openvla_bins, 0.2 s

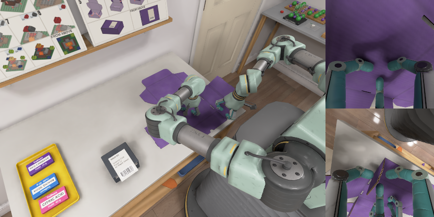R 326 17 962, -10 50 86, -80 48 -37, 30, tips 0 -23 132, 20 11 132, -20 11 132. L 147 3 1025, 3 45 89, -99 13 -3, 37, tips 0 27 129, 20 -12 129, -25 -15 132. Base. Camera 1624, 2 -59 -80

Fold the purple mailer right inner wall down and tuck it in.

129 129 130 128 128 128 41 128 129 128 126 127 128 130 127 128 128 128 128 128 128 128 76 128 128 128 128 128 128 128 128 128 128 128 128
